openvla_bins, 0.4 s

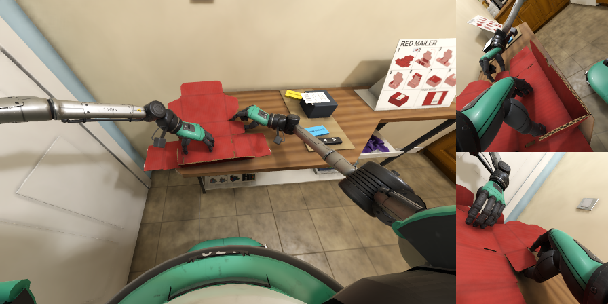R 44 -130 680, -69 18 70, -62 -65 -45, 22, tips 14 21 125, 15 72 126, 6 43 75, -10 40 66, -21 39 60. L -118 -7 609, -1 58 81, -98 14 -11, 82, tips 15 2 124, 21 -96 125, 4 -95 125, -13 -97 122, -28 -97 106. Base. Head -6 49. Camera 1327, 1 -59 -81

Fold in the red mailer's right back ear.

128 128 124 130 130 125 61 128 128 128 128 128 128 128 128 128 128 128 128 128 128 128 128 128 128 128 128 128 230 128 128 128 128 128 128 127 127 128 128 128 128 128 128 128 128 128 128 128 128
